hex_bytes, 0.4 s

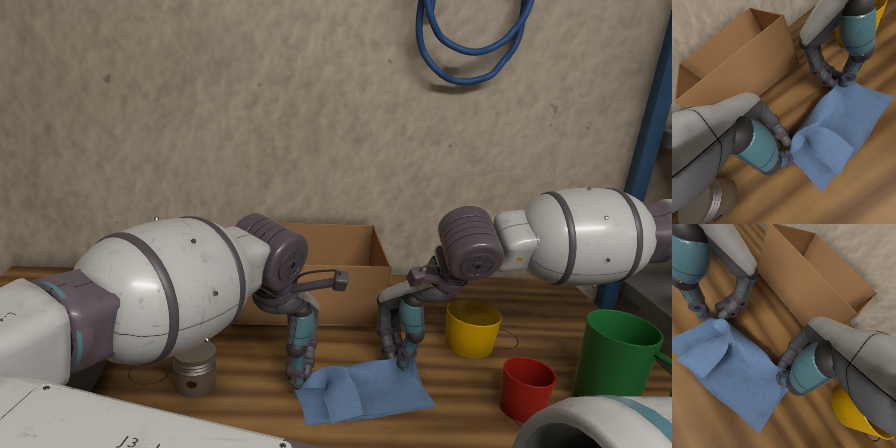R 146 531 787, 4 99 -16, -52 16 84, 0, tips 23 51 151, 29 71 154, 6 67 153. L -22 534 736, 6 98 -20, -12 -19 -97, 11, tips 21 -42 153, 30 -74 155, 6 -74 154. Camera 1447, 2 35 93, 100 -7 0

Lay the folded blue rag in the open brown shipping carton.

7FF800800800800800FFF8008008007FE7F28008008008007FB8438027AA825863D5D8028277FE8007D77FF8007E07F9
